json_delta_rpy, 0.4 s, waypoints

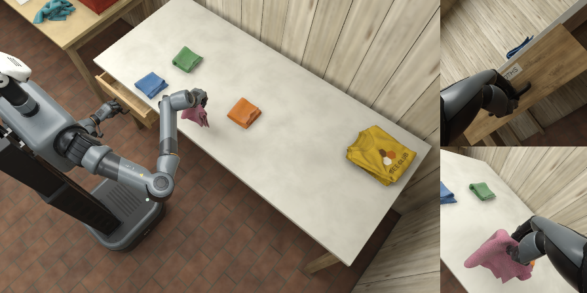R 565 -264 990, 0 0 -100, 96 27 0, 2, tips 23 43 121, 25 64 126, 6 59 125, -13 53 121. L 381 216 686, 71 1 -71, -71 0 -71, 0, tips 16 -45 121, 24 -56 123, 6 -55 122, -14 -58 121. Base. Camera 60 -928 2230, 30 32 -90, 66 -75 -4

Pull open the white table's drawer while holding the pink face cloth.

{"right": {"position": {"x": -1.8, "y": -0.5, "z": 1.0}, "rotation": {"roll": 0.0, "pitch": -0.1, "yaw": 0.1}, "grip": 0.00, "thumb": {"thumb_x": -1.0, "thumb_y": 26.6, "thumb_z": -14.2}, "index": {"index_x": -2.0, "index_y": -25.2, "index_z": -10.3}, "middle": {"middle_x": 0.0, "middle_y": -11.4, "middle_z": -5.7}, "ring": {"ring_x": -0.1, "ring_y": 0.0, "ring_z": 0.0}}, "left": {"position": {"x": -109.6, "y": -1.2, "z": 6.0}, "rotation": {"roll": -0.2, "pitch": -1.9, "yaw": -0.2}, "grip": 0.01, "thumb": {"thumb_x": 5.4, "thumb_y": -28.5, "thumb_z": -15.9}, "index": {"index_x": -1.6, "index_y": 16.7, "index_z": -7.9}, "middle": {"middle_x": 0.0, "middle_y": 5.9, "middle_z": -3.0}, "ring": {"ring_x": 0.0, "ring_y": 3.8, "ring_z": -1.4}}, "base": {"forward": 0.2, "left": 0.0, "turn_left": 0.0}}
